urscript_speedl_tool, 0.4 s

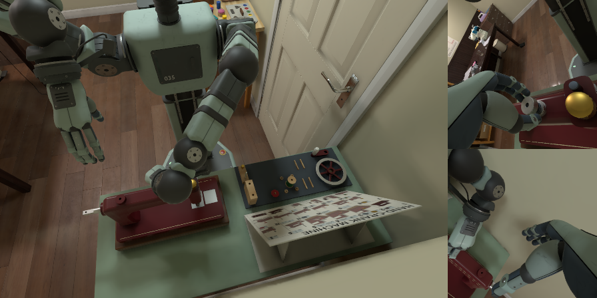R -249 371 261, 0 100 0, 24 0 -97, 81, tips 13 -10 103, 18 89 104, 3 90 105, -11 90 102. L -160 598 254, 0 100 0, 72 0 -69, 32, tips 13 -17 105, 20 -62 106, 5 -62 105, -8 -34 53. Base. Camera 849, 0 85 53, 100 0 0

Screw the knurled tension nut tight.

speedl(in_tool([0.000, 0.000, 0.000, 0.00, 0.00, 0.00]), a=5) # right
rq_move(0) # right
set_thumb([0.000, 0.000, 0.000]) # right
set_index([0.000, 0.000, 0.000]) # right
set_middle([0.000, 0.000, 0.000]) # right
set_ring([0.000, 0.000, 0.000]) # right
speedl(in_tool([0.005, -0.001, 0.001, 0.01, 0.03, -0.84]), a=5) # left
rq_move(157) # left
set_thumb([0.000, 0.000, 0.000]) # left
set_index([0.000, 0.000, 0.000]) # left
set_middle([0.000, 0.000, 0.000]) # left
set_ring([0.000, 0.000, 0.000]) # left
set_base([0.000, 0.000, 0.000])
